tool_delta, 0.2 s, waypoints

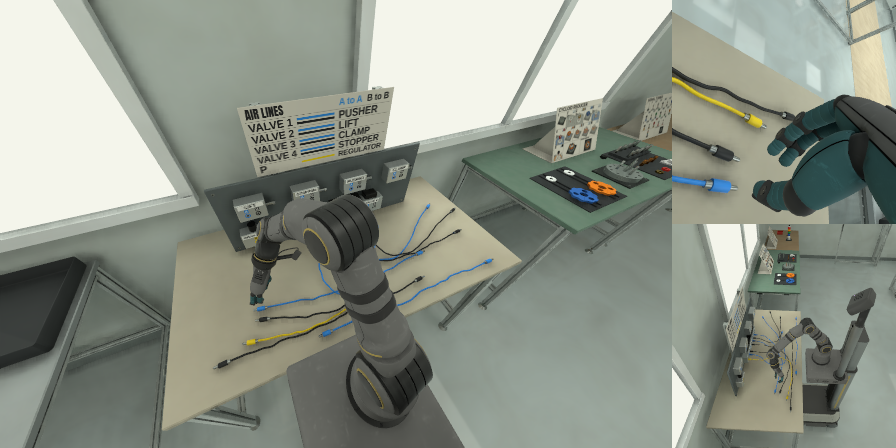R -220 626 318, -20 97 17, -28 11 -95, 23, tips 13 22 104, 20 57 106, 6 57 105. Base. Camera 759, 0 72 69, 100 0 0

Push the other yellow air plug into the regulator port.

R494573498482496479499t501500500i500500500m501500500 B500501500
